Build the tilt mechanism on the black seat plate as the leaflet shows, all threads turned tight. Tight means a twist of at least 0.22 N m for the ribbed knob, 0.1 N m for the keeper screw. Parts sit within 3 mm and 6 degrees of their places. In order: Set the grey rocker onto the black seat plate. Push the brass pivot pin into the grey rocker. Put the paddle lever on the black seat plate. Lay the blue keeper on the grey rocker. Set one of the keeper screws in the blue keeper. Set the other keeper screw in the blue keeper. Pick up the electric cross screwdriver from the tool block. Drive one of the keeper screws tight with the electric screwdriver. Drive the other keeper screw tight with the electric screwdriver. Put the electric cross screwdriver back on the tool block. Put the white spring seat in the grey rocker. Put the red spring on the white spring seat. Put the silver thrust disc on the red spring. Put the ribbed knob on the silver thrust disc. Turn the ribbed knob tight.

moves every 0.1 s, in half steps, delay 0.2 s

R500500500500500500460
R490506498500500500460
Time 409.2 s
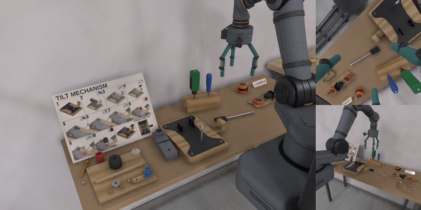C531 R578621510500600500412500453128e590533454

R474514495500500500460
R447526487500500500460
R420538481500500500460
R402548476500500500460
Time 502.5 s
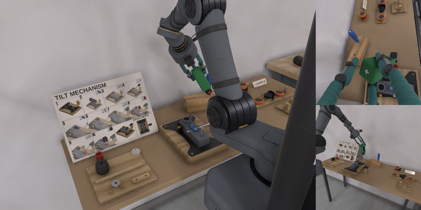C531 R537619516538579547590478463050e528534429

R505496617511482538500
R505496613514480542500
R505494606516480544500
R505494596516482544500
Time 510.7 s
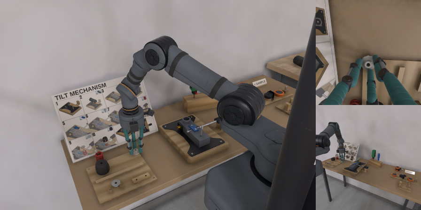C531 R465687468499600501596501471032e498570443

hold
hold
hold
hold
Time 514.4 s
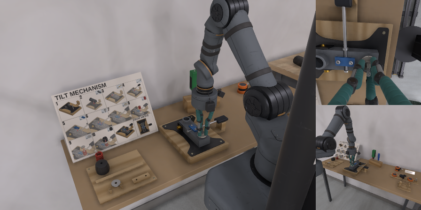C531 R538671472499600500596501471017e550543451

R500500500500500500512
hold
hold
hold
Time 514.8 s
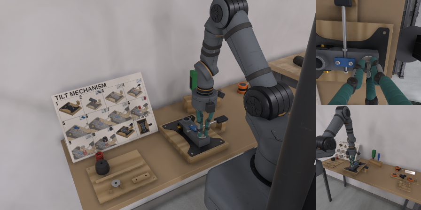C531 R538672472498600501596502471018e549543451

hold
hold
R500460500
R498420499500500500519
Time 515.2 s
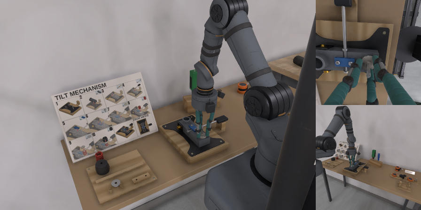C531 R538672472498600501596502471029e549543451

R488402498
R472414494502500501500
R441450493
R410488490
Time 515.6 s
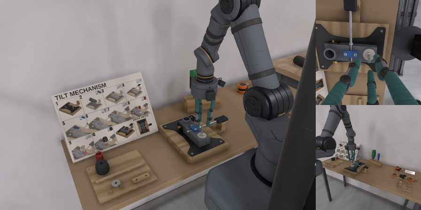C531 R536656472498600502596502471041e554535442

R389512488500500500500
R380522485
R380524483
R380524485502500501500
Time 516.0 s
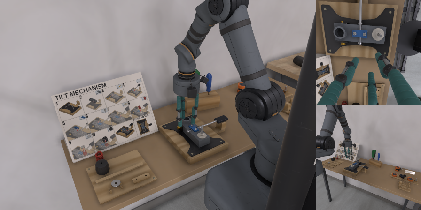C531 R516654470498600502596503471048e544534437

R380524485503500503500
R378524484
R380524485503500503500
R378524484
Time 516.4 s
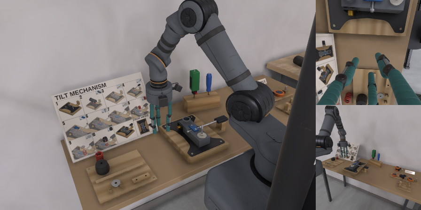C531 R490659466498600503596503471048e525541437

R378526484
R377526486504498501500
R379524487
R380524485503500503500
